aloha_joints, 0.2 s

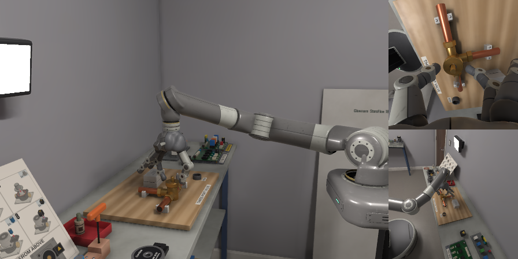R joints 40 90 109 78 139 -140 -68, 703 -27 967, 0 1 -100, 93 -36 0, 59, tips 0 -42 175, 30 125 157, 0 40 178, -30 125 157. Torso joints 723. Base. Camera 443 1036 1379, 16 -96 -21, -99 -16 -1
[0.699, 1.577, 1.909, 1.354, 2.432, -2.436, -1.194, 0.39, 0.000, -0.042, 0.175, 0.030, 0.125, 0.157, 0.000, 0.040, 0.178, -0.030, 0.125, 0.157, 0.723, 0.000, 0.000, 0.000]

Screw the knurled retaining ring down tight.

[0.673, 1.653, 2.001, 1.367, 2.445, -2.591, -1.532, 0.39, 0.000, -0.043, 0.175, 0.030, 0.124, 0.157, 0.000, 0.040, 0.178, -0.030, 0.125, 0.157, 0.724, 0.000, 0.000, 0.000]
